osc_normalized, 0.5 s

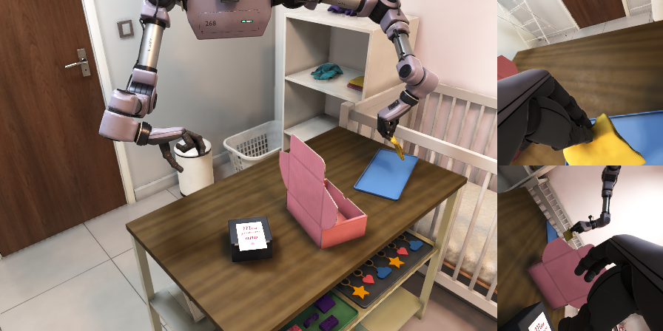R 487 -163 1074, 23 52 -82, -46 80 38, 60, tips 15 9 125, 24 85 126, 5 84 125, -11 40 66, -27 38 60. L 254 541 978, 3 11 -99, 20 97 12, 0, tips 15 -39 126, 21 -52 126, 5 -51 126, -12 -43 55, -28 -40 51. Base. Camera 1501 -103 1656, -85 9 -52, 12 99 -3

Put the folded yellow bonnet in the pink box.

[0.000, 0.000, 0.000, 0.000, 0.000, 0.000, -0.26, 0.000, 0.000, 0.000, 0.000, 0.000, 0.000, 0.000, 0.000, 0.000, 0.000, 0.000, 0.000, 0.000, 0.000, 0.000, 0.370, -0.561, 0.224, -0.034, -0.020, 0.520, 1.00, 0.000, 0.000, 0.000, 0.000, 0.000, 0.000, 0.000, 0.000, 0.000, 0.000, 0.000, 0.000, 0.000, 0.000, 0.000, 0.000, 0.000, 0.000]
